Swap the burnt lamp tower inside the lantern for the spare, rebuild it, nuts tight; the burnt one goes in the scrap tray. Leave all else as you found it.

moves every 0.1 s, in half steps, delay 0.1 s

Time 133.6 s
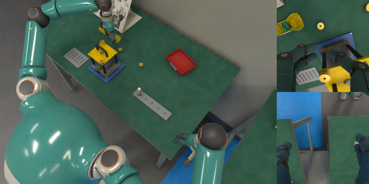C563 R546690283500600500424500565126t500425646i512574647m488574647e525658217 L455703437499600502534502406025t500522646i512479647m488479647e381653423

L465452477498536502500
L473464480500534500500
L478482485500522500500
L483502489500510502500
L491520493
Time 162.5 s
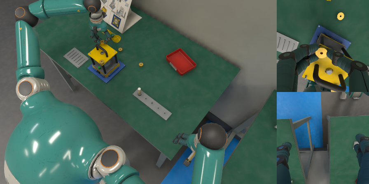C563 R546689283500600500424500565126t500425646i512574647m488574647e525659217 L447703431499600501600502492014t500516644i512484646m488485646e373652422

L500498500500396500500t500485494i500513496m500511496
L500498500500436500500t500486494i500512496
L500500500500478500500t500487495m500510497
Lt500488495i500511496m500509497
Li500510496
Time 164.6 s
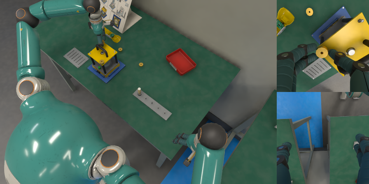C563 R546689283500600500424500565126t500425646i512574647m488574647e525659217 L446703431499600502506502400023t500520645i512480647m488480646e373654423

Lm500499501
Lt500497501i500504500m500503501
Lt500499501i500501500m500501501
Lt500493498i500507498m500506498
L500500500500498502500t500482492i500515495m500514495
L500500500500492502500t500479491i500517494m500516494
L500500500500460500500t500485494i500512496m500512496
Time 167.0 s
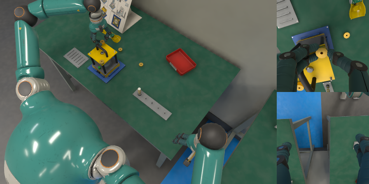C563 R546689283500600500424500565126t500425646i512574647m488574647e525659217 L447703431499600501587501549016t500517645i512484646m488483646e373651421

L502500498500578500500t500503500i500497500m500497500
L500500498500598500500
L500502500500604500500t500501500m500499500
L500500498500608500500e500504502
L500500498500612500500t500501500i500499500
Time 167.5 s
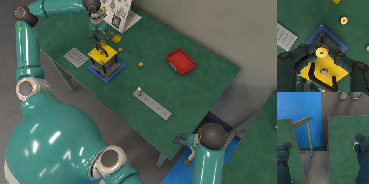C563 R546689283500600500424500565126t500425646i512574647m488574647e525659217 L447703431498600501596502472022t500520645i512481646m488480646e373652422

L498500498500610500500
L498500500500610500500e496506501
L498500500500610498500
L498498500500602498500m500499500
L498500500500564500500t500501500
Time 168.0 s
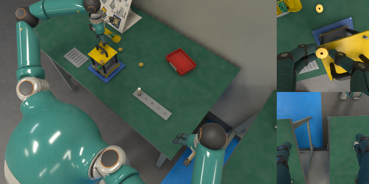C563 R546689283500600500424500565126t500425646i512574647m488574647e525659217 L446703431499600502525502403023t500521645i512480646m488480646e373655423

L500500500500522500500
hold
L500500500500500500500
Lt500497500i500504500m500503500
Lt500496500m500504500
hold
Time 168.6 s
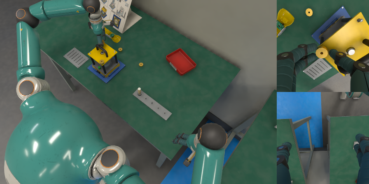C563 R546689283500600500424500565126t500425646i512574647m488574647e525659217 L446703431499600502507502400021t500520645i512482646m488481646e373655423

L500500500500498500500t500494498i500504499m500504499
L500500500500492500500t500486494i500511496m500510496
L500500500500460500500
L500500500500424500500t500487495i500512496m500510497e501488496
L502500500500402500500
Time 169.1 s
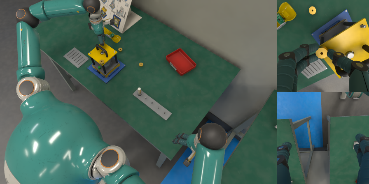C563 R546689283500600500424500565126t500425646i512574647m488574647e525659217 L446703431499600502536502407014t500516644i512484646m488485645e373654422

L502498500500392500500t500487495
L502498500498390500500t500486495m500510497
L500500502498392500500t500485494i500512495m500511496e501490496
L500500502500392500500i500513495m500512495
L500500502500390500500t500486494i500512496m500511496
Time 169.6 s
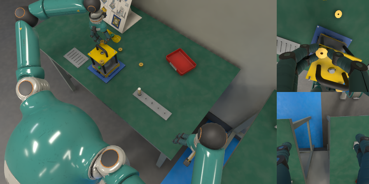C563 R546689283500600500424500565126t500425646i512574647m488574647e525658217 L447703431499600501598501482014t500516644i512485646m488485646e373652422

L500500502500390500500t500488495i500511497m500509497
L500500502498396500500i500510496e501486494
L500500500498436500500t500489496i500509497m500508498
L500500500500478500500t500490496
Lt500491496i500508497m500507497
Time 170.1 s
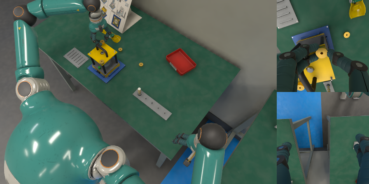C563 R546689283500600500424500565126t500425646i512574647m488574647e525658217 L446703431499600500587501550014t500516645i512485646m488485646e373650421

Lt500492497m500506498
Lt500494498i500505498m500505498
Lt500498500i500502500m500502500
L502500498500508500500t500501500i500499500m500499500
L502500498500540500500t500502500i500498500m500498500
L500500498500576500500t500503500i500497500m500497500
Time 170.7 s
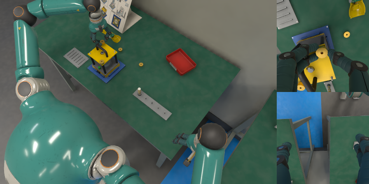C563 R546689283500600500424500565126t500425646i512574647m488574647e525658217 L447703431499600500592501538018t500518645i512483647m488483646e373650421

L500500498500598500500
L500502500502606500500t500501500m500498500
L500502500502610500500e500504502
L498500498500610500500
L498498498500610500500t500501500i500499500m500499500
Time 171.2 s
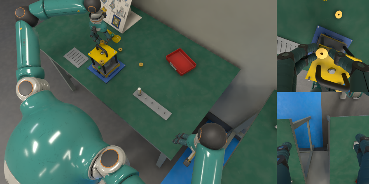C563 R546689283500600500424500565126t500425646i512574647m488574647e525658216 L447703431498600501576502435022t500520645i512481647m488481646e373652422

L498500500500610500500
L498500500500610500500e498506502
L498500500500602500500t500501500
L498500498500564500500
L500500500500522500500
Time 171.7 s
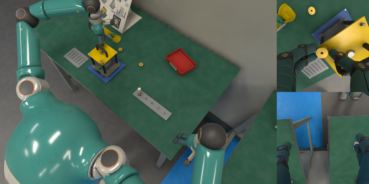C563 R546689283500600500424500565126t500425646i512574647m488574647e525658216 L446703430499600502508502400024t500521645i512480647m488480646e373655423

hold
L500500500
Lt500496500i500504500m500504500
Lt500497499i500504499m500502499
Lt500487495i500511496m500510497
Lt500498499i500503499m500502499
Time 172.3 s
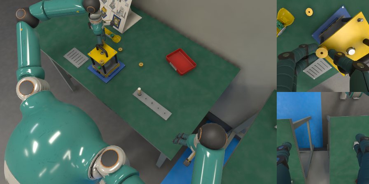C563 R546689283500600500424500565126t500425646i512574647m488574647e525658217 L446703431499600502507502400016t500517644i512484646m488483646e373655423

L500500500500492500500t500488496i500509497m500509497
L502500500500458500500t500479491i500517494m500517494
L502500500500424500500t500472486i500522491m500522491e501490496
L502498500500402500500t500475487i500520491m500520492
L502498500500394500500t500478489i500518493m500517493
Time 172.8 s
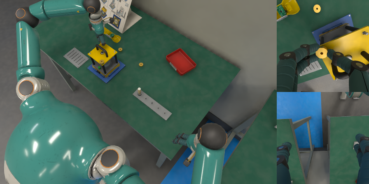C563 R546689283500600500424500565126t500425646i512574647m488574647e525659217 L446703431498600502553502415012t500515644i512486646m488485645e373653422

L502498502500390500500t500481491i500515494m500514495
L502498502500390500500t500483493i500513495m500513496e501490496
L502500502500390500500t500485493i500512495m500511496
L500500502500390500500t500486494i500511496m500511496
L500500502498390500500t500488495i500510496m500509496e497490495
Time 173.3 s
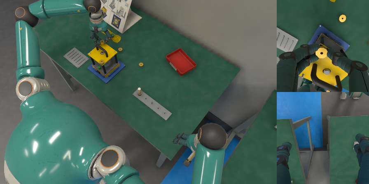C563 R546689283500600500424500565126t500425646i512574647m488574647e525659217 L447703431498600501600502503013t500516644i512485646m488485646e373652422

L500500502498398500500t500489496i500509497m500509497
L500500500500436500500t500490496m500508497
L500500500i500508497
L500500500500496500500t500490496m500507497
hold
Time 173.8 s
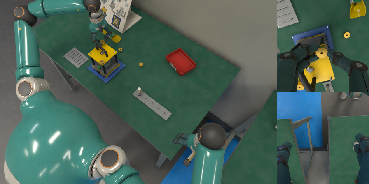C563 R546689283500600500424500565126t500425646i512574647m488574647e525658217 L447703431499600500587501550014t500516644i512485646m488485646e373651421

Lm500507498
Lt500493497i500506498m500505498
Lt500498499i500502499m500502499
L500500500500508500500t500501500i500499500m500499500
L500500498500542500500t500502500i500498500m500498500
L500500498502576500500t500502500i500498500m500498500e500500500
L500500498502598500500
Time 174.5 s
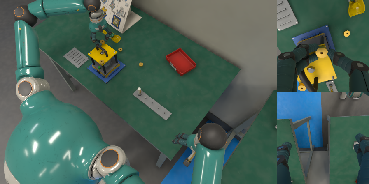C563 R546689283500600500424500565126t500425646i512574647m488574647e525658217 L447703431499600500595501531019t500518645i512483646m488483646e373651421

L500500498500608500500m500499500
L500500498500610500500
L500500500500610498500e498506502
L498500500500608500500i500499500
L498500498500610500500
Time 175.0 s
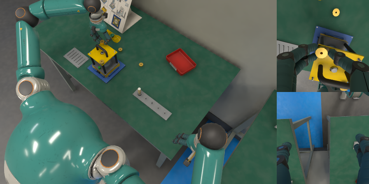C563 R546689283500600500424500565126t500425646i512574647m488574647e525659217 L446703431499600501569502428020t500519645i512481646m488481646e373653422

L498500498500610500500e498504502
L498500500500602500500t500501500
L498500500500564500500
L500502500500522500500m500499500
hold
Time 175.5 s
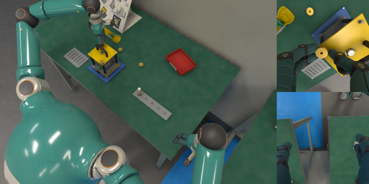C563 R546689283500600500424500565126t500425646i512574647m488574647e525658217 L446703431499600502506502400022t500520645i512481646m488481646e373654423

L500500500t500501500i500499500
Lt500498501i500503500m500503501
Lt500498500m500502500
L500498500500498500500t500488496i500510497m500509497
Lt500497499i500502499m500502499
L500500500500492500500t500491497i500507497m500507498
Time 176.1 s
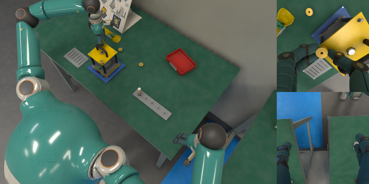C563 R546689283500600500424500565126t500425646i512574647m488574647e525658217 L446703431499600502507502400016t500517644i512483646m488484645e373654423

L500500500500460500500t500486494i500512495m500511496
L502498500500424500500t500484493i500513495m500512496
L502498500500402500500t500484493i500513495m500512496e503490496
L502498500500394500500
L502498502500390500500t500484493i500513496m500512496
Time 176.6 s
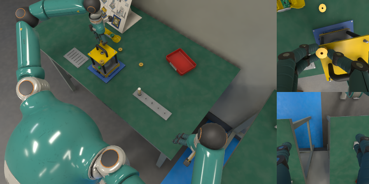C563 R546689283500600500424500565126t500425646i512574647m488574647e525659217 L446703431498600501576502435014t500516644i512484645m488485646e373653422

L502498502500390500500t500482492i500515495m500513495e501490496
L502498502500388500500t500481491i500515494m500514494
L500498502500390500500t500482492i500514495m500513495
L500498502498390500500t500484493i500513495m500512495e499490496
L500498502498398500500t500485493
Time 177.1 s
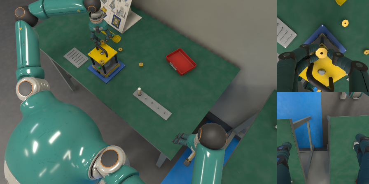C563 R546689283500600500424500565126t500425646i512574647m488574647e525658217 L447703431499600500594501533014t500516644i512484646m488485646e373651421

L500498500500436500500t500486494i500512496m500511496
hold
Li500511496m500510496
hold
L500500500500500500500t500487495m500510497
hold
Lt500493497i500506498m500505498
Lt500500499i500500501m500500499
L500500500500522500500t500501500i500498500m500498500
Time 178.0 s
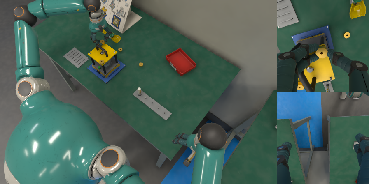C563 R546689283500600500424500565126t500425646i512574647m488574647e525658217 L446703431499600500587501550016t500517644i512483646m488484646e373650421

L500500498500560500500t500502500i500498500m500498500
L500500498500590500500e500504502
L500500498500604498500m500499500
L500500498502608498500
L498500500502610500500e500506502
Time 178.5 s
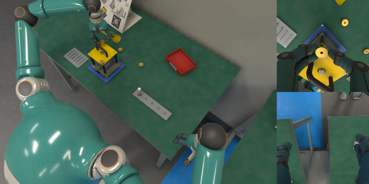C563 R546689283500600500424500565126t500425646i512574647m488574647e525658216 L447703431499600501598501482020t500519645i512481646m488482646e373652422

L500500500500610500500
L500500498500610500500
L498500500500608500500e498506502
L498500500500610500500
L498500500500586500500i500499500m500499500
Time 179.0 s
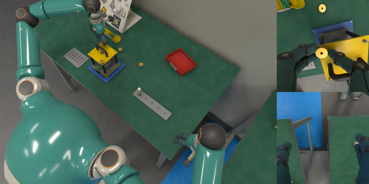C563 R546689283500600500424500565126t500425646i512574647m488574647e525659217 L446703431499600501535502406020t500519645i512481646m488482646e373654423

L498500500500542500500t500501500
L500500500
hold
hold
Lt500501501i500501500m500499501
L500500500500498500500t500493498i500506498m500505499
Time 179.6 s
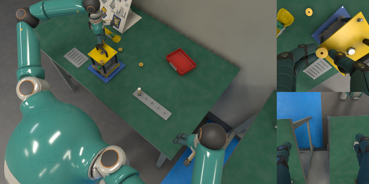C563 R546689283500600500424500565126t500425646i512574647m488574647e525659217 L446703431499600501506501400022t500520645i512480647m488481646e373655423

Lt500499501i500503500m500502501
L500500498500494500500t500493498i500506498m500506498
L502500500500464500500t500483493i500513496m500513495
L502500500500430500500t500473486i500521491m500522490e501490496
L502500500500412500500t500477488i500517493m500518492
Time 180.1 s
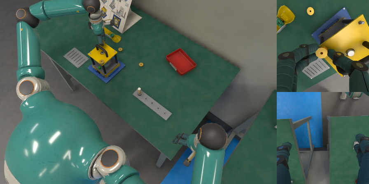C563 R546689283500600500424500565126t500425646i512574647m488574647e525659217 L446703431499600501533502406013t500515644i512485645m488484645e373654423

L502498500500404500500t500479490m500517494
L502498502500402500500t500481491i500515494m500515494
L502498502500408500500t500483492i500514495m500514495e501490496
L500500500500442500500t500484493i500513495
L500500500500478500500m500513495
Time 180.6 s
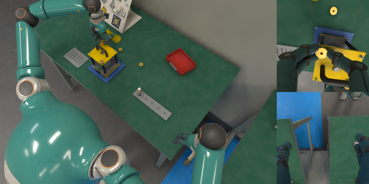C563 R546689283500600500424500565126t500425646i512574647m488574647e525659217 L447703431498600501589502455013t500515644i512485645m488484646e373652422

Lt500485494i500512496m500512496
Lt500486494
Lt500489496i500509497m500509497
Lt500496499i500503499m500503499
L500500500500508500500t500501500i500499500m500499500
L500500498500538500500t500502500i500498500m500498500
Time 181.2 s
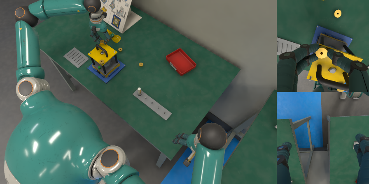C563 R546689283500600500424500565126t500425646i512574647m488574647e525659217 L447703431498600501590502457015t500516645i512484646m488483646e373652422

L498500498500570500500i500498500m500498500
L498500500500588500500
L498502500500596500500t500500499e498504502
L498500500500598500500i500501499
L498500500500592500500
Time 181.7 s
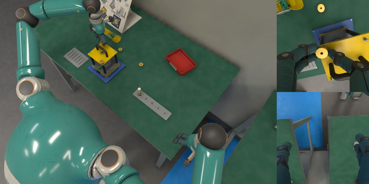C563 R546689283500600500424500565126t500425646i512574647m488574647e525658217 L446703431499600502523502403019t500518644i512482646m488481646e373654423

L500502500500556500500
L500500500500522500500
L500500500500504500500
L500500500
Lt500503501i500502501m500503500
hold
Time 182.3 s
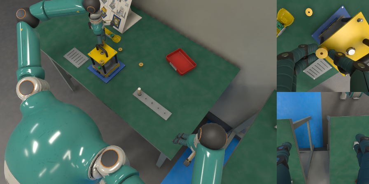C563 R546689283500600500424500565126t500425646i512574647m488574647e525658216 L446703431499600502506502400020t500520645i512483646m488482646e373655423

Li500503501m500504500
L500500500500498500500i500499500m500499500
L500500498500492500500t500495499i500503499m500504499
L500500498500462500500t500489496i500507497m500508497
L502500500500430500500t500486495i500510496m500511496e501490496
L502498500500412500500
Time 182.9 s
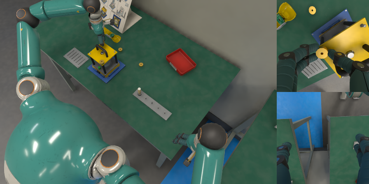C563 R546689283500600500424500565126t500425646i512574647m488574647e525658217 L446703431498600502534502406015t500517644i512485645m488484646e373654423

L502498500500406500500t500489496i500509497m500511496
L502498500498404500500
L502496500500404500500t500494498i500505499m500507498e501490496
L502498500500404500500
L500498500500404500500
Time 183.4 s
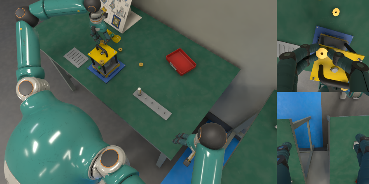C563 R546689283500600500424500565126t500425646i512574647m488574647e525659217 L447703431498600501595502468015t500517644i512485646m488484646e373652422

L500498502500402500500i500506498e499490496
L500498502500410500500t500492497i500507497m500508497
L500500500500444500500t500490497i500508497m500509497
L500500500500480500500t500489496i500509497m500510497
hold
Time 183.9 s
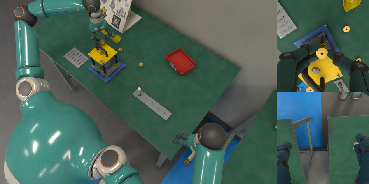C563 R546689283500600500424500565126t500425646i512574647m488574647e525658217 L447703431499600501596501529014t500517644i512486646m488484646e373651421

Lt500491496i500507497m500508497
hold
L500498500
L500494500t500491497i500507498
L500492500
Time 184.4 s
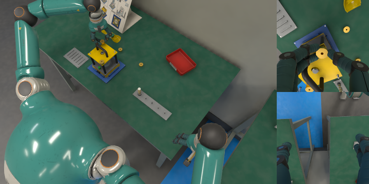C563 R546689283500600500424500565126t500425646i512574647m488574647e525658217 L447702431499600501596501529014t500517644i512486646m488485646e373651421

L500490500
L500492500
L500494500
L500496500
hold
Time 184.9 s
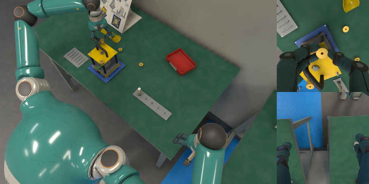C563 R546689283500600500424500565126t500425646i512574647m488574647e525658217 L447700431499600501596501529014t500517644i512486646m488485646e373650421

hold
L502488500
L504476501
L516482502
L534498505
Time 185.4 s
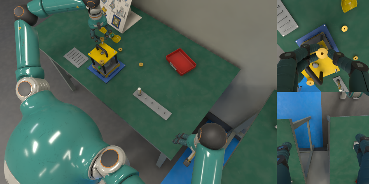C563 R546689283500600500424500565126t500425646i512574647m488574647e525658217 L448697431499600501596501529014t500517644i512486646m488485646e375649421

L559516509e559494501
L581532512
L587544513t500490496i500507497
L585552513t500488495i500508497m500509497
L571562511
